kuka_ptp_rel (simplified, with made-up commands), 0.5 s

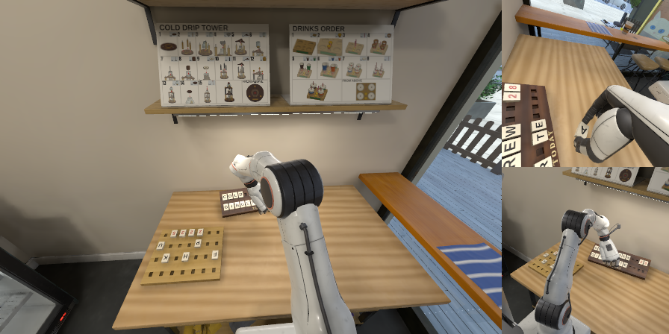R joints -14 33 89 -50 86 132, 653 37 125, 30 3 -95, -58 -79 -21, 18, tips 21 39 176, 21 93 178, 10 64 89, -14 60 80, -31 60 72. Torso joints 520. Base. Camera 30 151 805, 82 -6 -56, -7 -100 0

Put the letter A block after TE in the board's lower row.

PTP_REL {A1 13.84, A2 16.22, A3 -27.15, A4 14.89, A5 11.60, A6 6.37}
GRIP(3.4)
